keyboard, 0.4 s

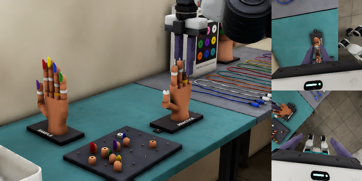R 441 204 1162, 0 100 0, 100 0 -9, 128. L 153 381 1316, 0 100 0, 74 0 -68, 30. Camera 553, 0 32 95, 100 0 0

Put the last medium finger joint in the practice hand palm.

L> r24
